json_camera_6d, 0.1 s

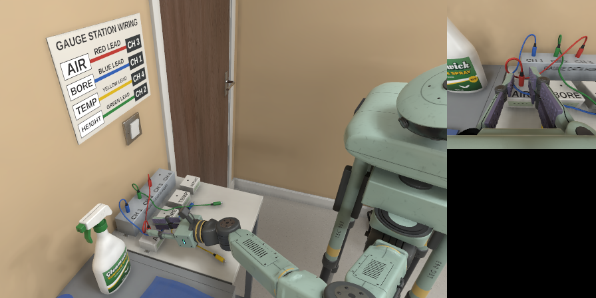R -207 243 927, -91 4 41, 33 -53 78, 28. Base. Camera 780, 0 -84 -54
{"arm": {"position": [-0.207, 0.243, 0.927], "rotation": [-0.250, -0.846, -0.470, 0.327, -0.531, 0.782], "gripper": 0.028}, "base": [0.000, 0.000, 0.000]}

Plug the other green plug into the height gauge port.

{"arm": {"position": [-0.188, 0.232, 0.922], "rotation": [-0.381, -0.803, -0.458, 0.308, -0.578, 0.756], "gripper": 0.028}, "base": [0.000, 0.000, 0.000]}
